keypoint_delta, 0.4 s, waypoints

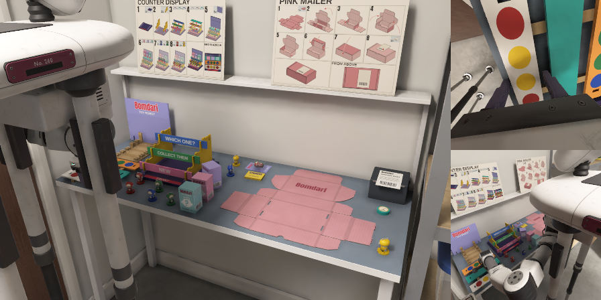R -554 716 1343, 7 99 14, 45 -15 88, 68. Base. Camera 737, -2 41 91, 100 4 0

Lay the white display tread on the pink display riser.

R499500501512496518492503478 B500500500
